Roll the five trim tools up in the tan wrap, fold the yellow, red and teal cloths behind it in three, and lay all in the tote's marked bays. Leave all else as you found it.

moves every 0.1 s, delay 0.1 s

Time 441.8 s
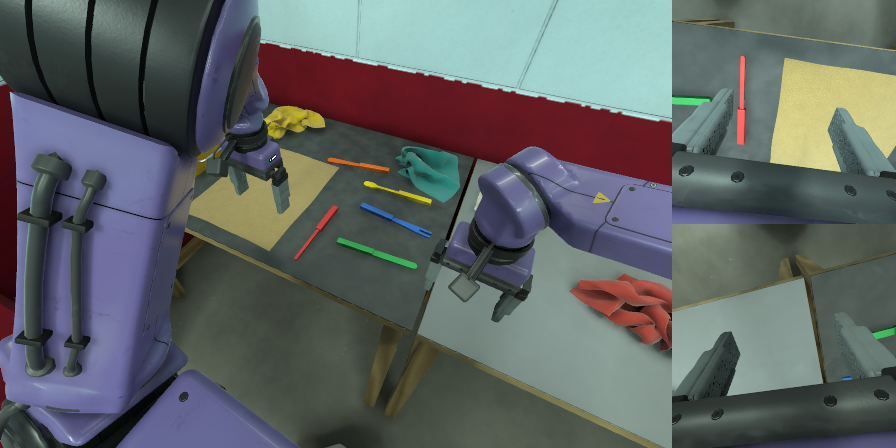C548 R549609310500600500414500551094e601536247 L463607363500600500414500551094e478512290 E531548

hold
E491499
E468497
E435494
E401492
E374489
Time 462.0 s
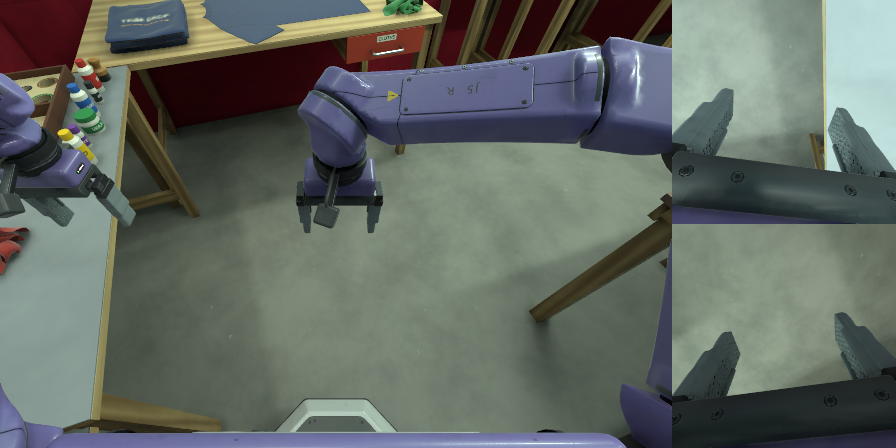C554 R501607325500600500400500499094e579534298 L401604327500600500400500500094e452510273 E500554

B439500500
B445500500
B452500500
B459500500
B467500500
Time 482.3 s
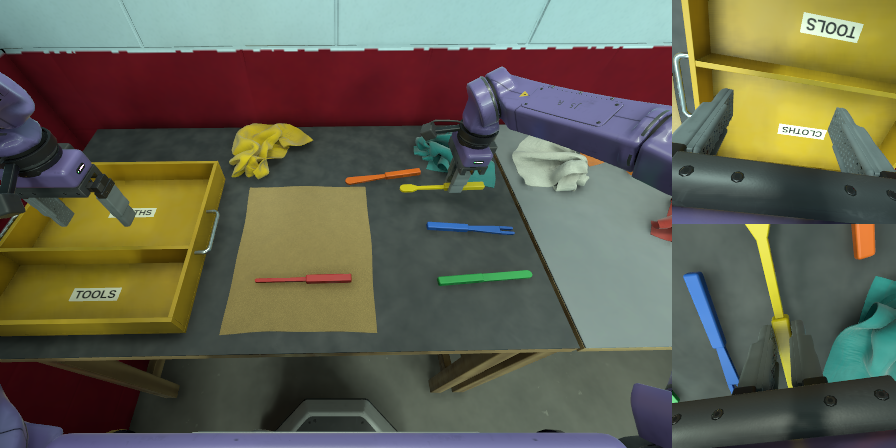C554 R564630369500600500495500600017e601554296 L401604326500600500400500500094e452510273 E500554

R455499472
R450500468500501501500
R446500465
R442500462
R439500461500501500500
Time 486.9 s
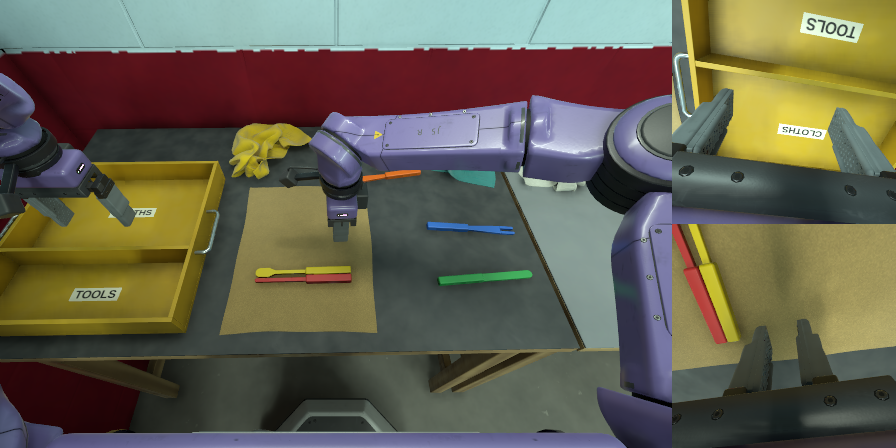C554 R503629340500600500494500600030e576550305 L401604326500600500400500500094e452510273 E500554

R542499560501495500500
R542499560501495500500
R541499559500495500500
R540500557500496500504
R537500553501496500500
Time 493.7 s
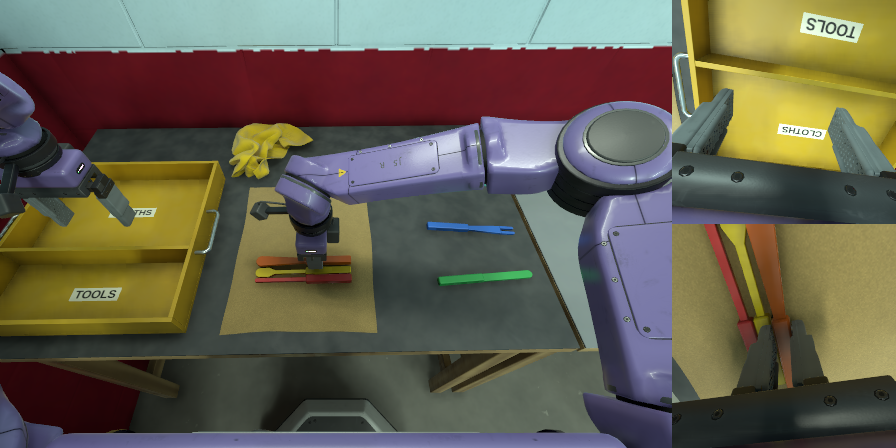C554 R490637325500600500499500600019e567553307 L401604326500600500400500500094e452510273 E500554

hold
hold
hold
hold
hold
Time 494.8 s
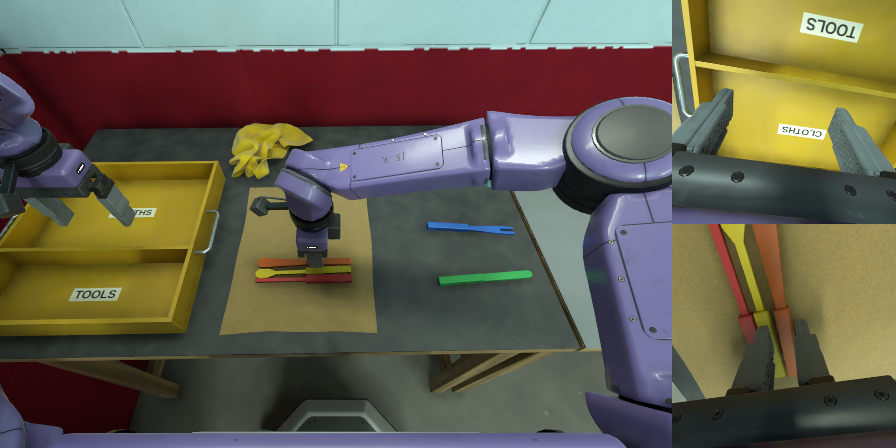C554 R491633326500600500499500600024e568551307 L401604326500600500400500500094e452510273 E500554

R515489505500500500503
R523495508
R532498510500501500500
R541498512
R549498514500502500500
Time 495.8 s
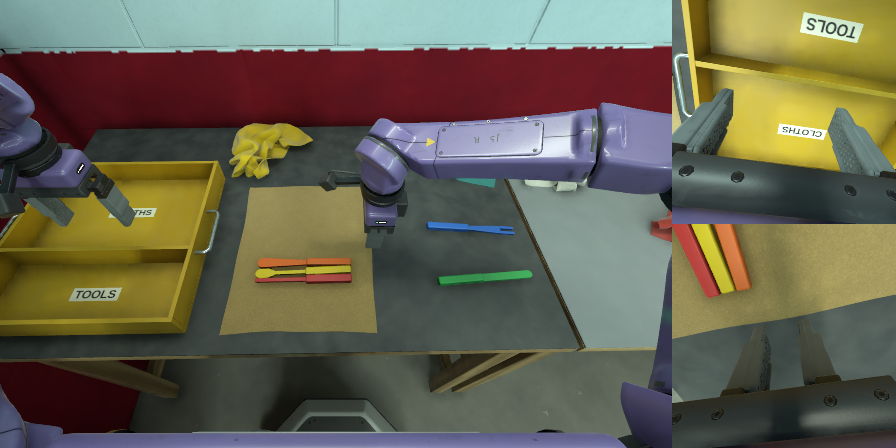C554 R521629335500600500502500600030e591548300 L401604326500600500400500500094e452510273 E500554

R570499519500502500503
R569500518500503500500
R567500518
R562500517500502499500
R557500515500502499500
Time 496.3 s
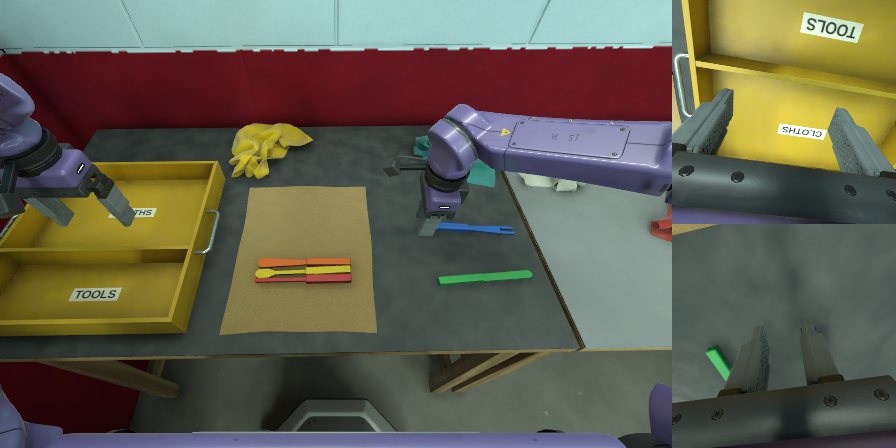C554 R547629343499600500505500600033e607549290 L401604326500600500400500500094e452510273 E500554

R550499513
R542499511500502499503
R532500509
R523500506
R513500504
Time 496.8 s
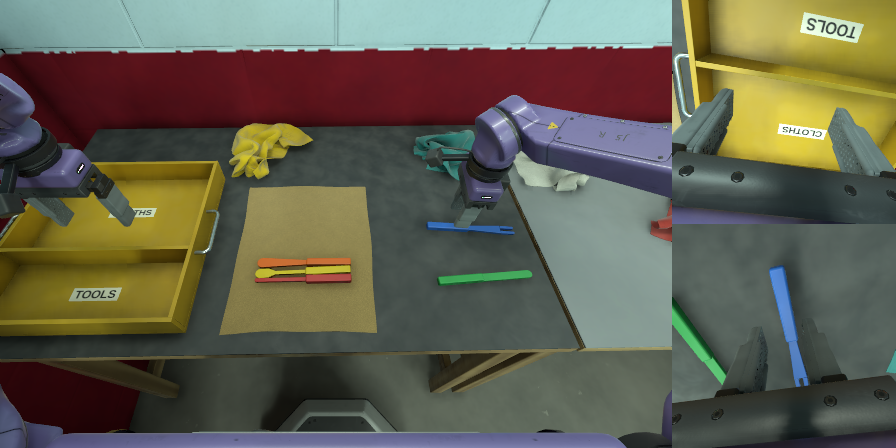C554 R565629347500600500507500600036e614550284 L401604326500600500400500500094e452510273 E500554

hold
R502500501500500500500
hold
hold
R500505500
R499512500500499500500
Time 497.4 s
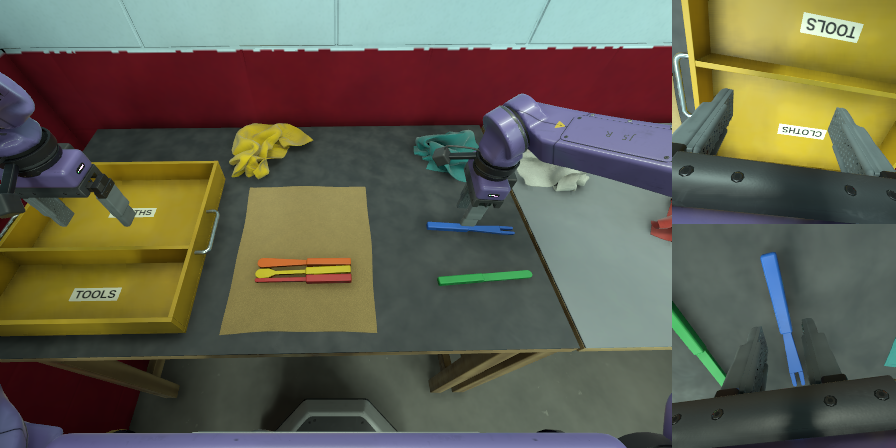C554 R567629348500600500507500600036e615551283 L401604326500600500400500500094e452510273 E500554

R499521500
R499527500500498500500
R500527500
R500523500
R500515499500499500500
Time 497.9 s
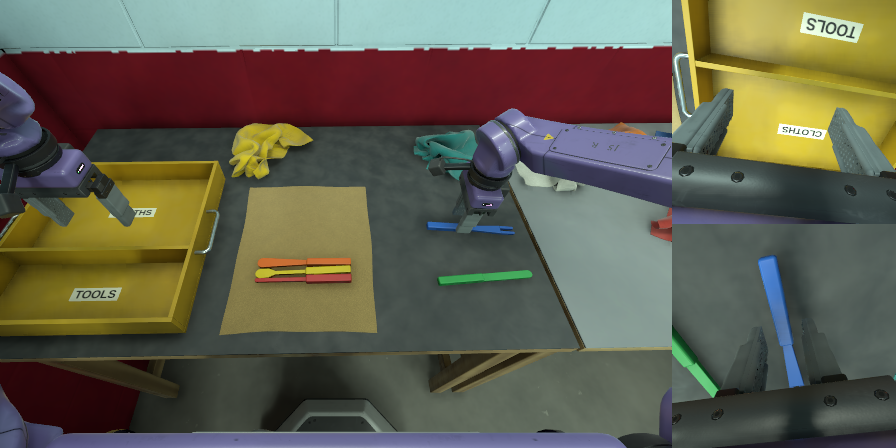C554 R567636348500600500505500600036e614553285 L401604326500600500400500500094e452510273 E500554

hold
hold
R500501500500500500493
hold
R500500500500500500493
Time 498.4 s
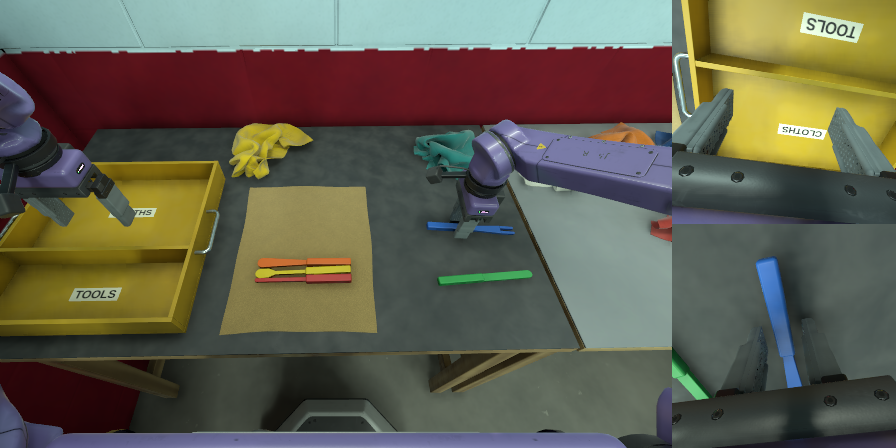C554 R567640348500600500505500600028e614555285 L401604326500600500400500500094e452510273 E500554

hold
R500500500500500500493
hold
R500500500500500500493
hold
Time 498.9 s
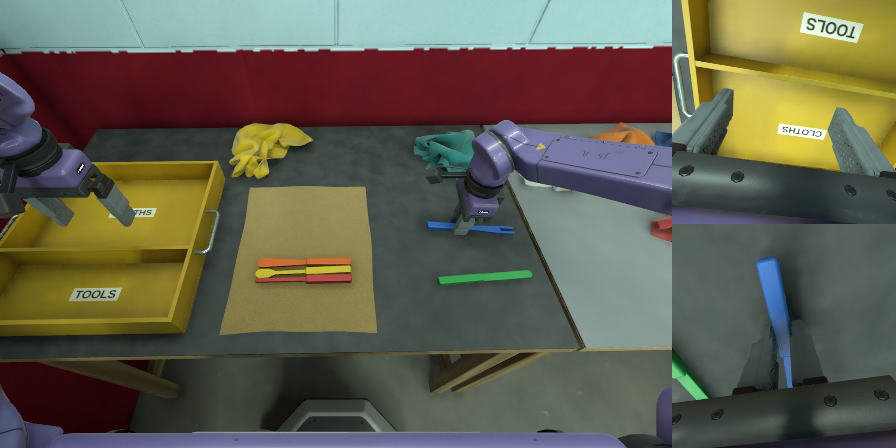C554 R567640348500600500505500600017e614555285 L401604326500600500400500500094e452510273 E500554

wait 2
R498489499
R496478498
R493468497
R490466496
R485474494
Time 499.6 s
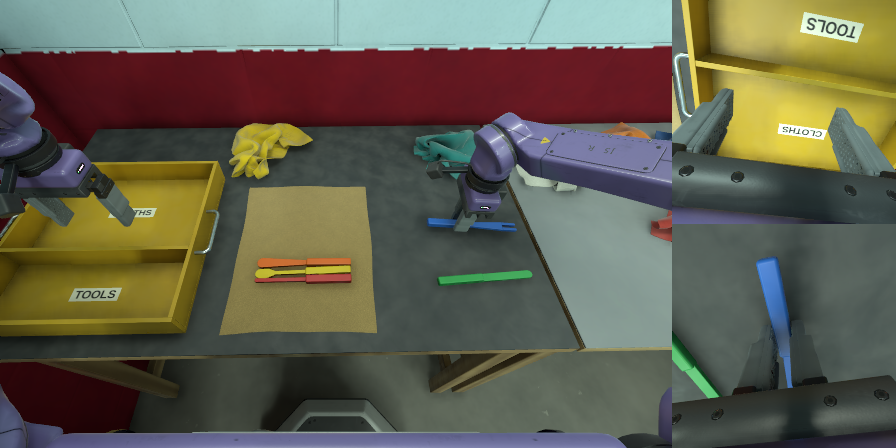C554 R566635348500600500505500600017e614553284 L401604326500600500400500500094e452510273 E500554

R480485494
R472494492
R465498490500499500500
R457500487
R451500486
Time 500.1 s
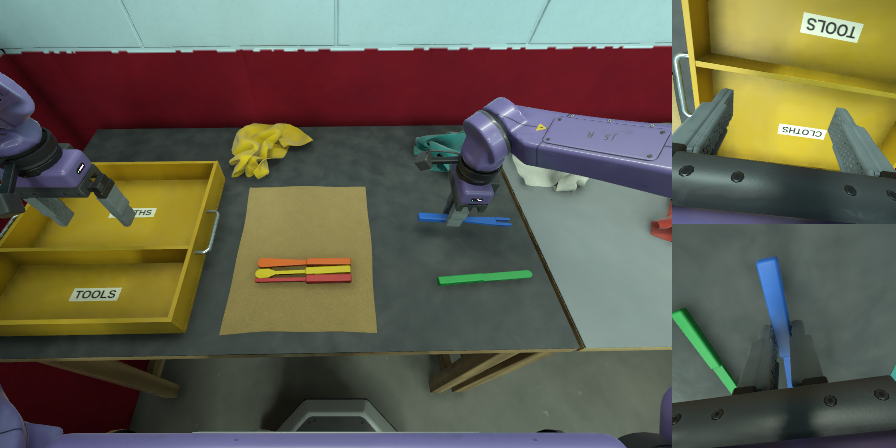C554 R558628345500600500504500600017e612550285 L401604326500600500400500500094e452510273 E500554

R444500484500499501500
R440500483
R435500482500498501500
R432500481
R430500481500498500500
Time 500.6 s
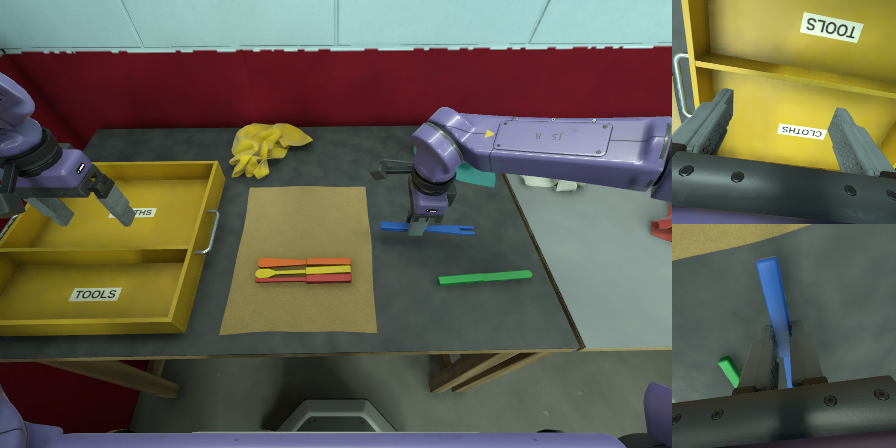C554 R537628339500600500503500600017e602548293 L401604326500600500400500500094e452510273 E500554

R429500481
R429500481
R431500481500499501500
R433500482500498501500
R436500483
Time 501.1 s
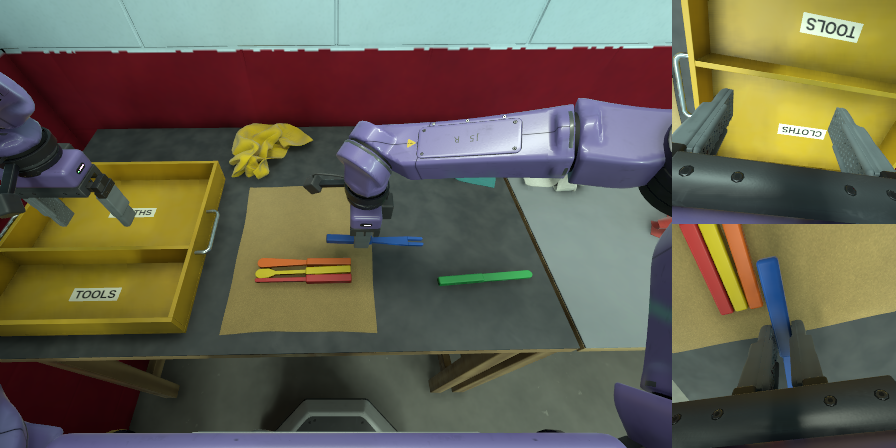C554 R510629332501600500501500600017e583547302 L401604326500600500400500500094e452510273 E500554

R441500484
R446500486
R453499487500499501500
R460499489
R470499492
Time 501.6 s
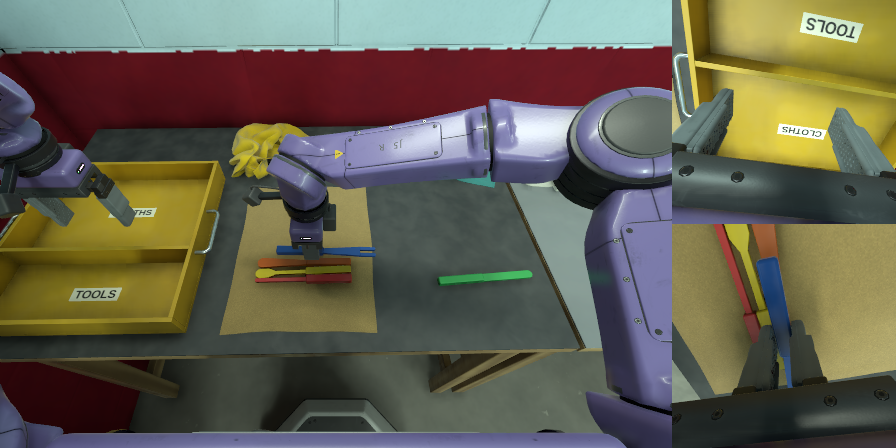C554 R487629326500600500500500600017e565549306 L401604326500600500400500500094e452510273 E500554

R478501494
R486504497
R492509498
R496514499
R498518499
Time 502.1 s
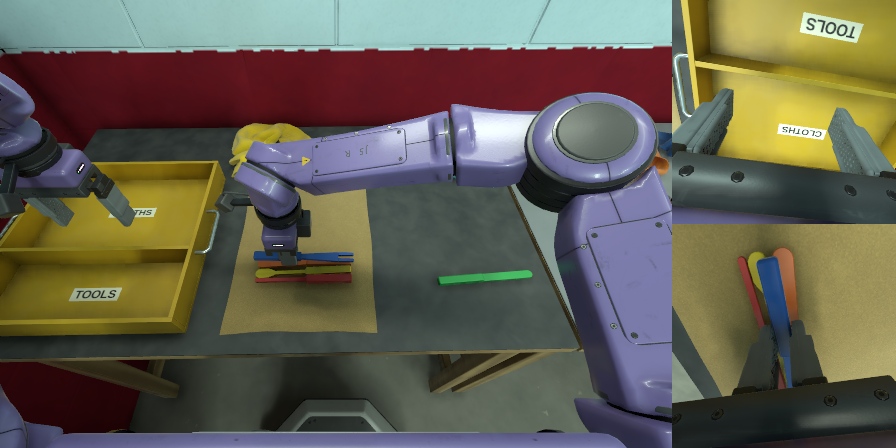C554 R478629323500600500499500600017e557550307 L401604326500600500400500500094e452510273 E500554

R498519499
R499516499500500500505
R499511500
R500505500500500500510
R500502500500499500507
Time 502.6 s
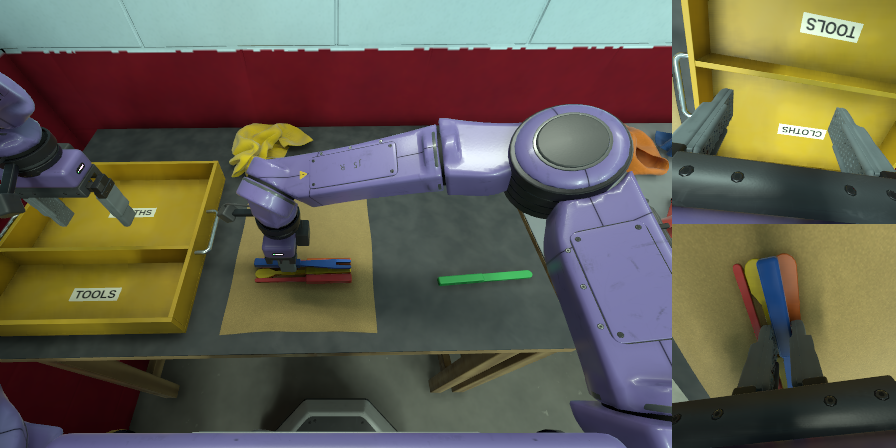C554 R477636323500600500499500600017e556554307 L401604326500600500400500500094e452510273 E500554

hold
hold
hold
hold
hold
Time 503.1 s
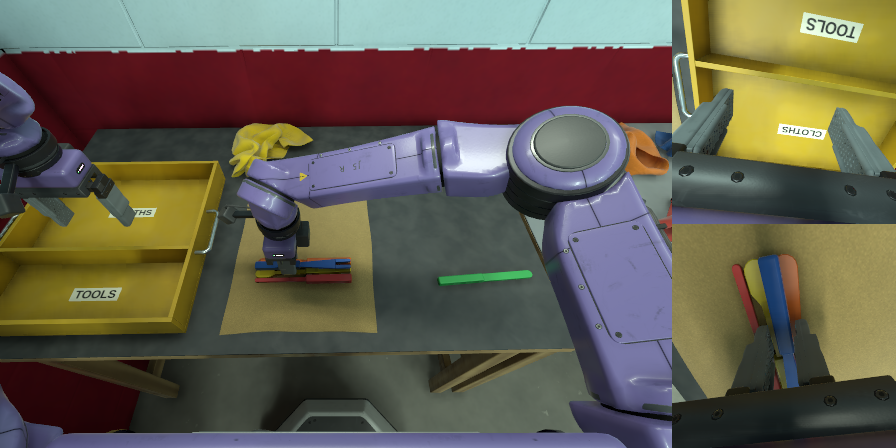C554 R477636323500600500498500600024e555554307 L401604326500600500400500500094e452510273 E500554

hold
hold
hold
hold
R501492500
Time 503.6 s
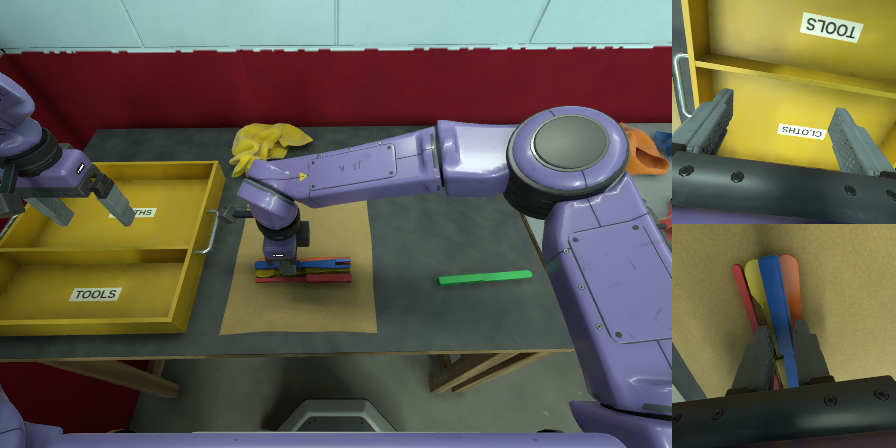C554 R477636323500600500498500600024e555554307 L401604326500600500400500500094e452510273 E500554

R502483500
R503476500
R505474499
R508481499
R514489499500500499503
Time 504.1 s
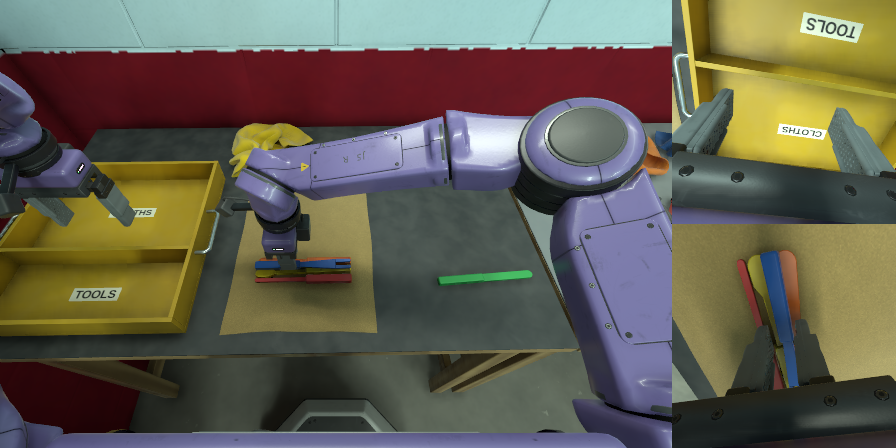C554 R478631323500600500498500600024e557551307 L401604326500600500400500500094e452510273 E500554

R522496499
R531499498
R541500497500499500500
R549500496
R557500496
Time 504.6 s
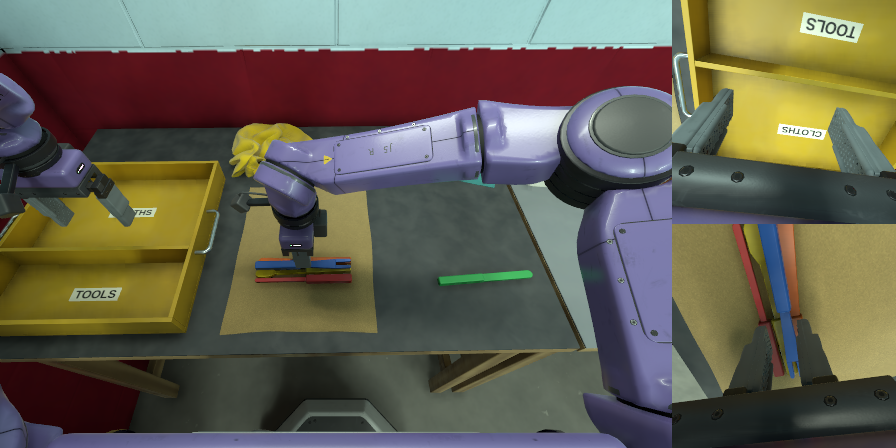C554 R487628323500600500498500600027e565548306 L401604326500600500400500500094e452510273 E500554

R563500495500499500500
R568500495500498500503
R572501494500498500504
R574501493
R575501493499498499500
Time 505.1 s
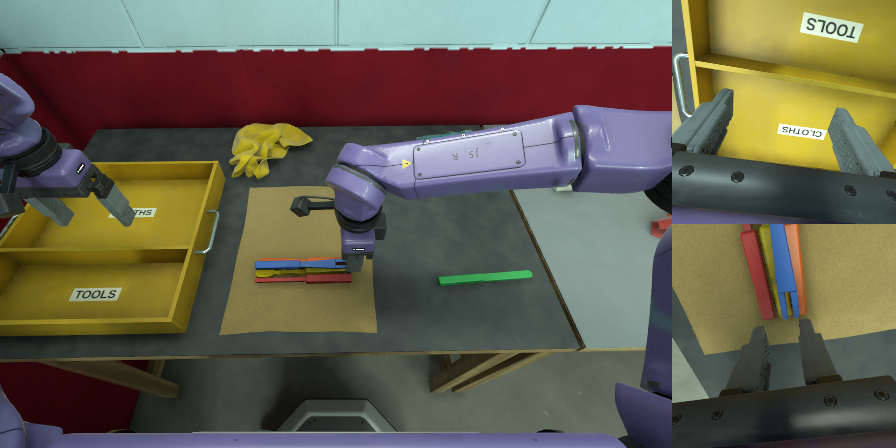C554 R511628321499600501496499600031e588546300 L401604326500600500400500500094e452510273 E500554

R575501494
R574501494499498499500
R572501494500498499503
R569500494
R564500495
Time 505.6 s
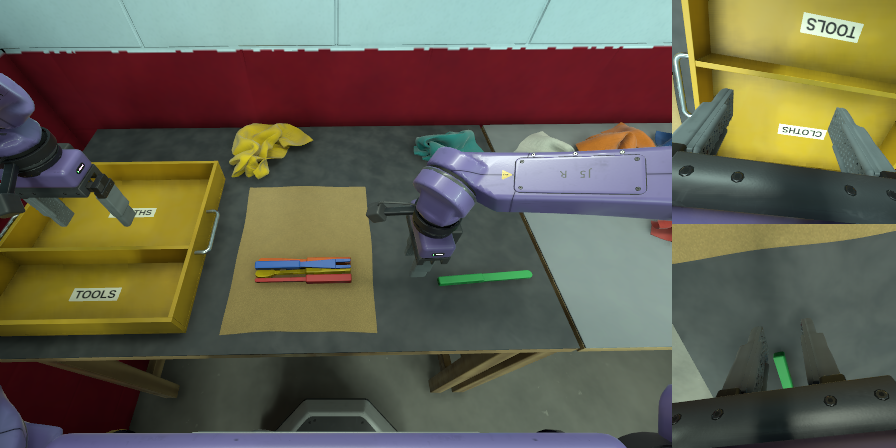C554 R540628319499600500494500600034e612547284 L401604326500600500400500500094e452510273 E500554

R558500495500499499500
R550501496
R543501497499499499500
R532501498499499499503
R523500498
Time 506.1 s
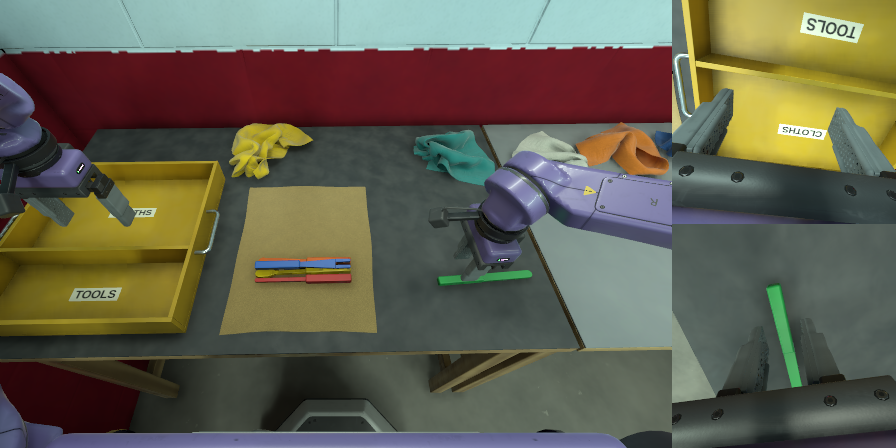C554 R561628318499600501492499600034e626553267 L401604327500600500400500500094e452510273 E500554

R513500499
hold
hold
R501500500
hold
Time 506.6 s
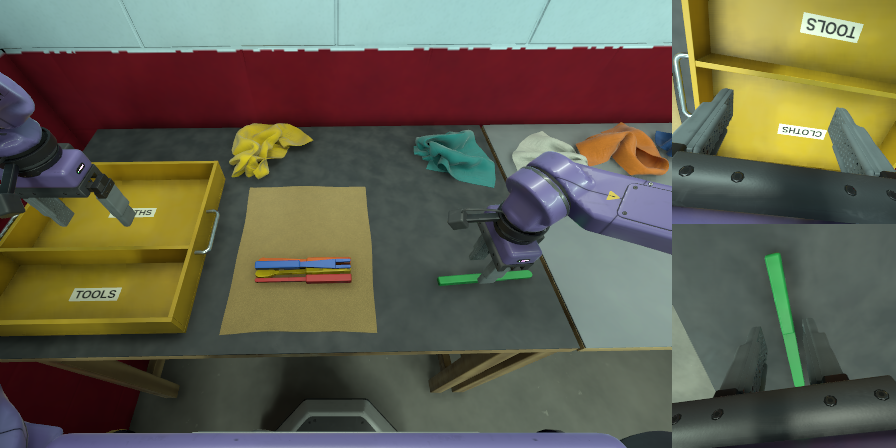C554 R567629317500600500492500600037e628556262 L401604326500600500400500500094e452510273 E500554

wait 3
R500505500
R499512501
R499521501
R498527501
R498527501
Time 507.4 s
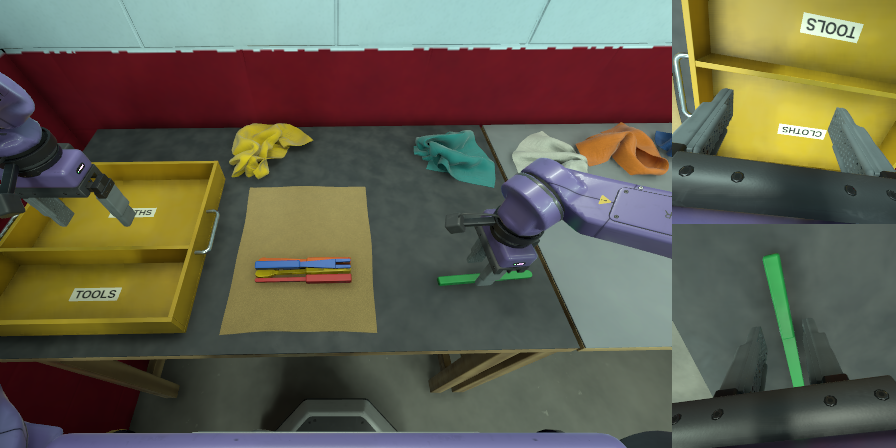C554 R567632317500600500492500600037e628556264 L401604327500600500400500500094e452510273 E500554

R498523501
R499515501
R499508500
hold
R500501500500500500493
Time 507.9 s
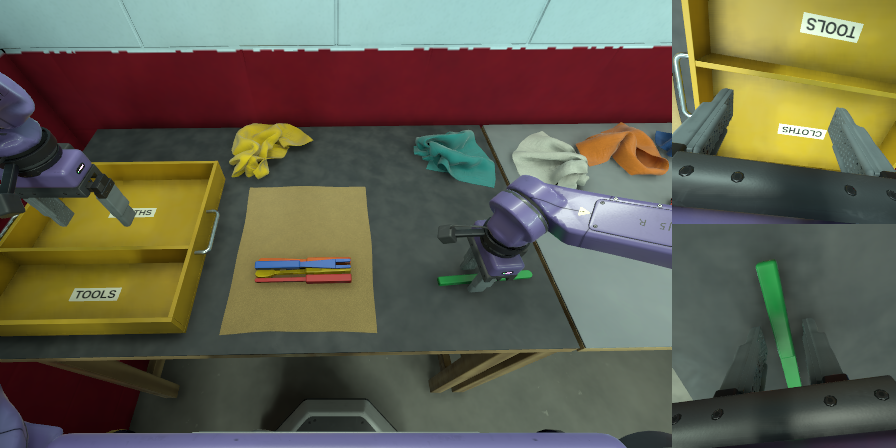C554 R567640318500600500492500600037e627557267 L401604326500600500400500500094e452510273 E500554

R500500500
R500500500500500500493
hold
R500500500501500500493
hold
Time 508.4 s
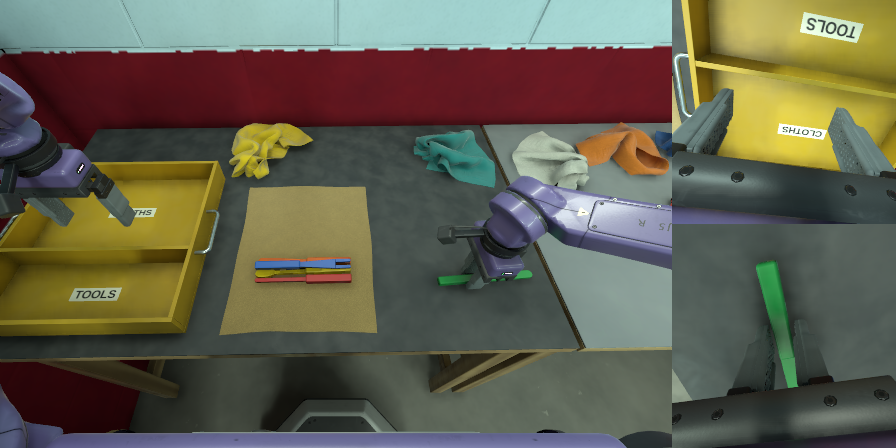C554 R567640318500600500492500600016e627557267 L401604326500600500400500500094e452510273 E500554

R500499500500500500494
hold
R500499500500500500494
hold
R500500500
hold
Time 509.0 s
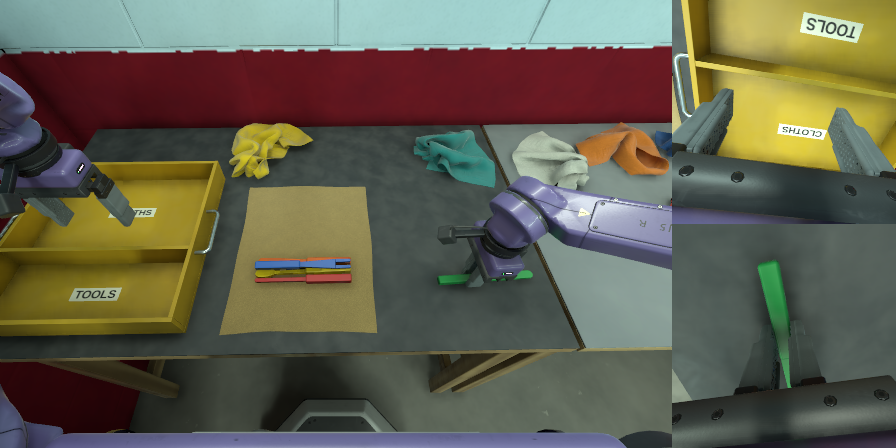C554 R567640318500600500492500600015e627557266 L401604326500600500400500500094e452510273 E500554

hold
R498488500
R496477500
R492466500
R489465499
R483473499
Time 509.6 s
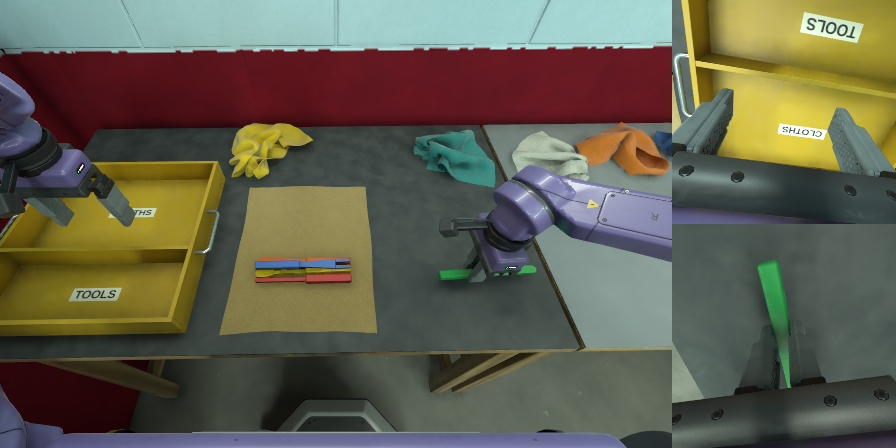C554 R565633318500600500492500600015e627556266 L401604326500600500400500500094e452510273 E500554

R477484500
R468493500
R460497500500501500500
R451499500
R443500500500502501500
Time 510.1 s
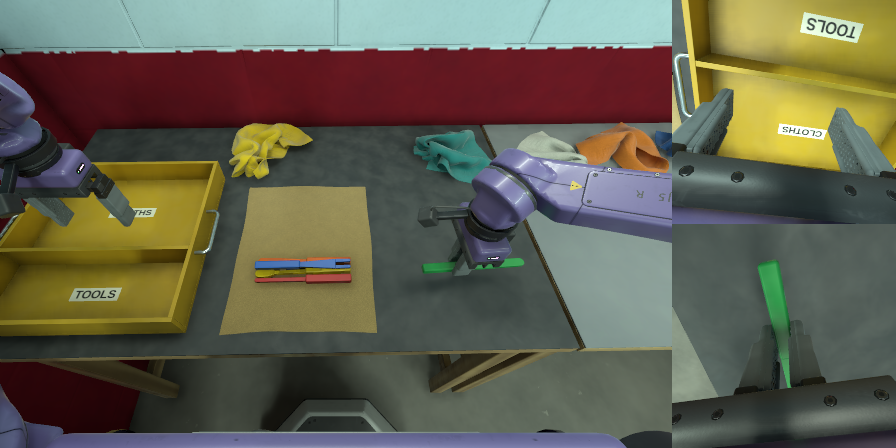C554 R554627318501600500492500600015e622550272 L401604326500600500400500500094e452510273 E500554

R436500501
R431500501500502501500
R426500501
R423500500500502501500
R422499500
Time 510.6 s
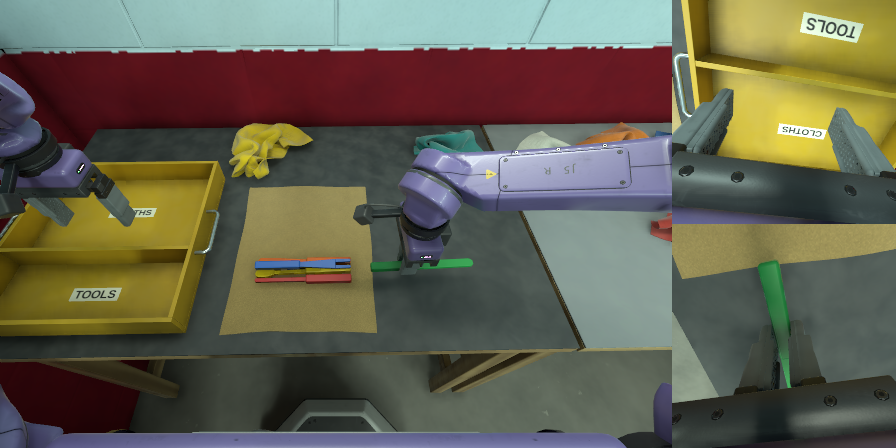C554 R530627318501600500494500600015e606545289 L401604326500600500400500500094e452510273 E500554

R422499500500502501500
R424499501500502501500
R427500501
R432500501500502501500
R437500500
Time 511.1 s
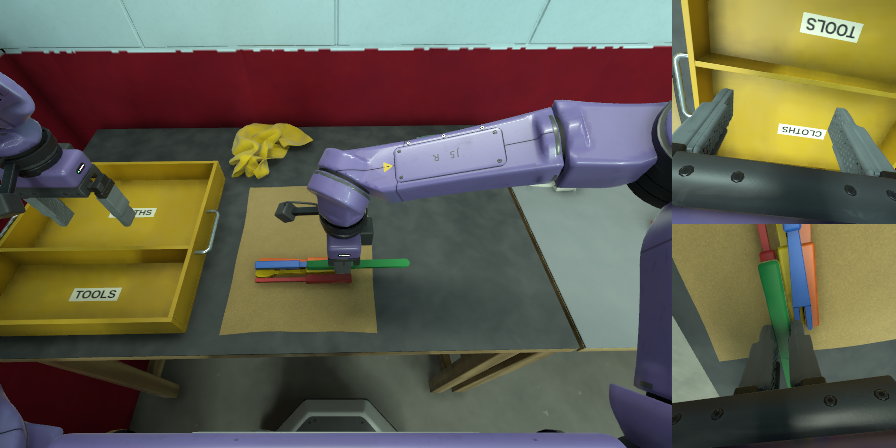C554 R500627318501600500497500600015e580544302 L401604326500600500400500500094e452510273 E500554

R445499501
R453500501501501501500
R464500501
R474501501
R484504501
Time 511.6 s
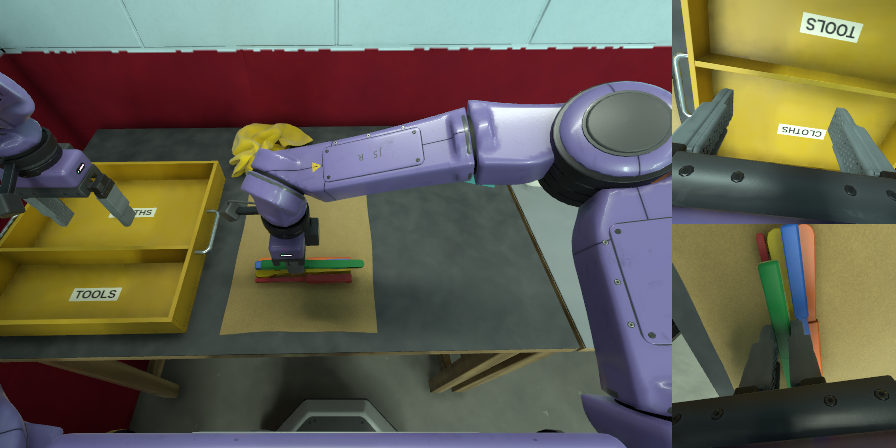C554 R481627318501600500498500600015e561547306 L401604326500600500400500500094e452510273 E500554

R491508501
R495513501
R497518501
R498518501
R499516500500500500507
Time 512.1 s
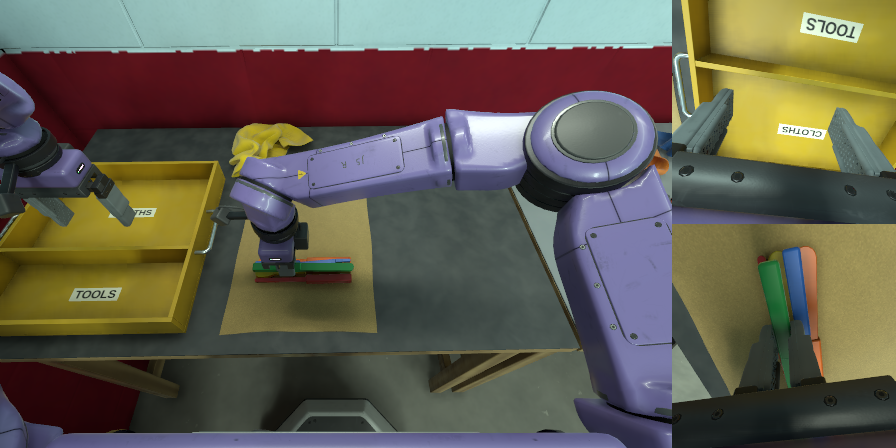C554 R477632318500600500498500600015e556550306 L401604326500600500400500500094e452510273 E500554

R500510500
R500506500500500500510
R500502500500500500509
hold
hold
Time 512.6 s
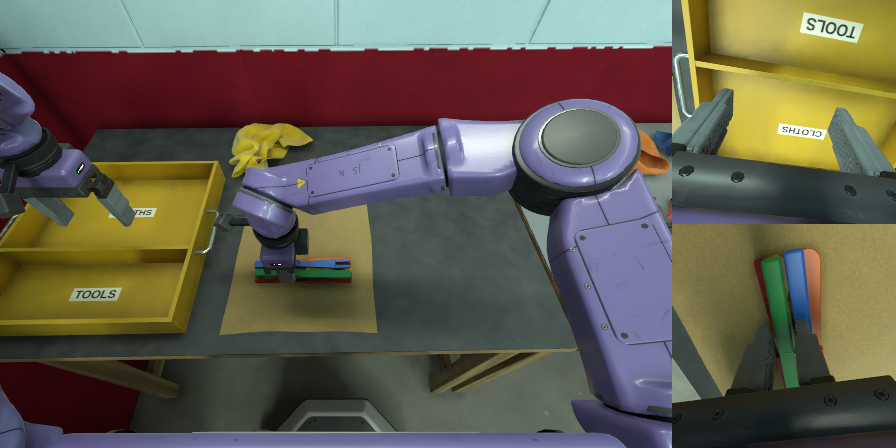C554 R477635318500600500498500600024e556552307 L401604326500600500400500500094e452510273 E500554

hold
hold
hold
hold
hold
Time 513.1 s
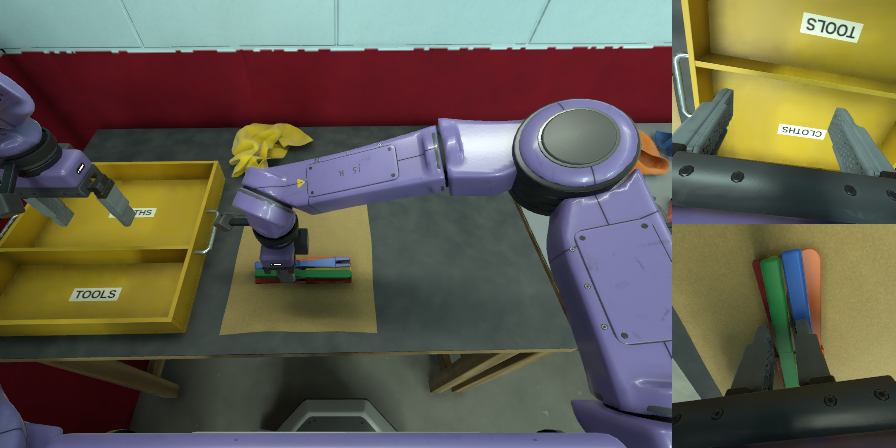C554 R477635318500600500498500600024e556552307 L401604326500600500400500500094e452510273 E500554

R500498500 L500498500
R500492500e501494501 L500491500e500491500
R500482500e501484501 L500482500e500482500
R500472499e502475500 L500472500e500474499
R501466499e502469499 L500466500e501471498
R501467500e501469499 L500467500e500471498
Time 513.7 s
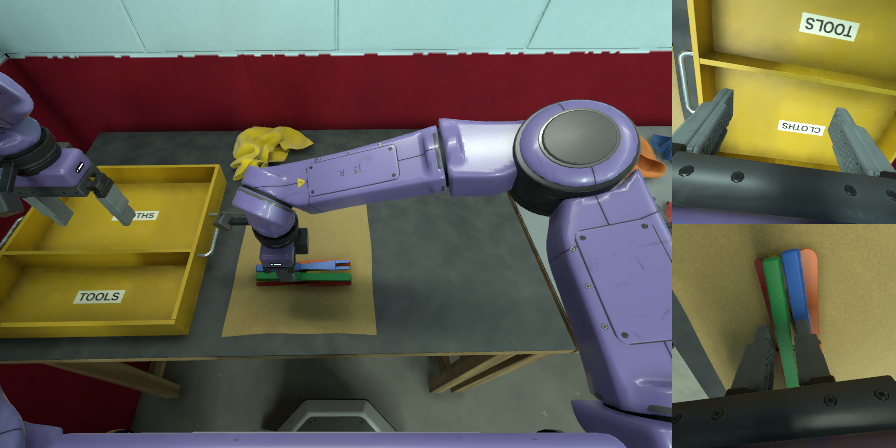C554 R477635318500600500498500600024e556552307 L401604326500600500400500500094e452510273 E500554

R500470500e501471500 L500469500e500471499
R500474500e500473500 L500473500e500472501
R500479500e499476501 L500479500e499474503
hold
hold
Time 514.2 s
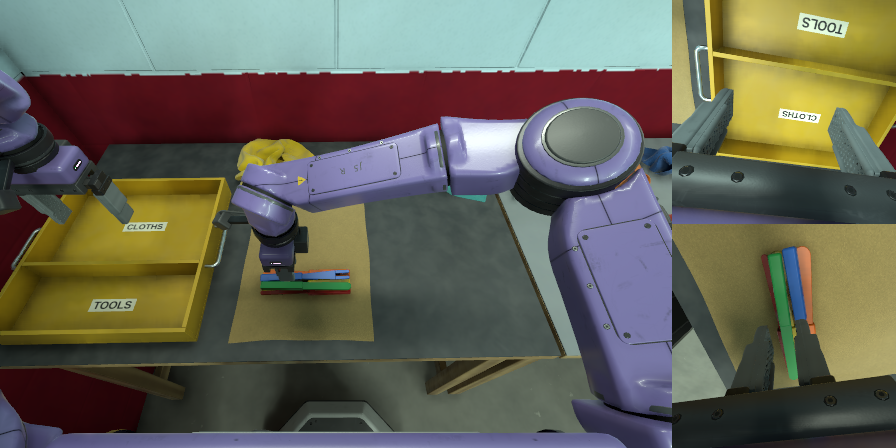C554 R477634318500600500498500600024e556552307 L401603327500600500400500500094e452510273 E500554

hold
hold
R505502495500500500503
R512505489500500500506
R523511480
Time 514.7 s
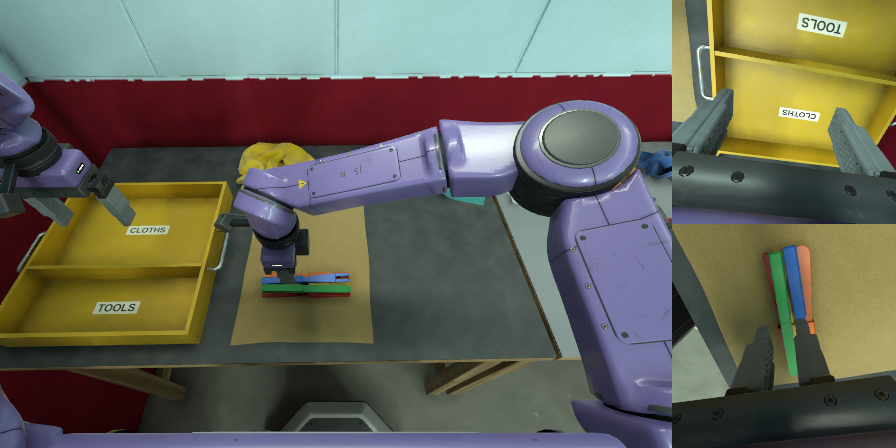C554 R478635318500600500498500600024e556552307 L401604327500600500400500500094e452510273 E500554

R533516472500500501509
R542520464
R548523459500500500503
R548523458499501500500
R545521460499501500503
